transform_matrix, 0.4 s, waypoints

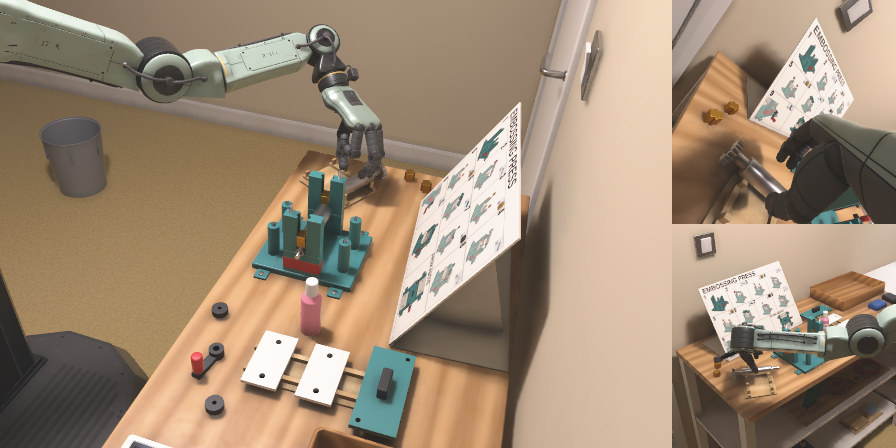R 665 417 70, 4 -30 -95, 86 -47 18, 46, tips 20 24 149, 31 88 150, 8 89 150, -14 49 80. Camera 938 -666 774, -22 76 -61, 95 31 5
matrix: 0.502 0.864 0.035 0.665 0.831 -0.470 -0.298 0.417 -0.241 0.179 -0.954 0.070; gripper: 0.046; thumb: 0.020 0.024 0.149; index: 0.031 0.088 0.150; middle: 0.008 0.089 0.150; ring: -0.014 0.049 0.080

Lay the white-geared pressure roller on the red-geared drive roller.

matrix: 0.506 0.862 0.028 0.665 0.830 -0.477 -0.289 0.413 -0.236 0.169 -0.957 0.033; thumb: 0.019 0.024 0.149
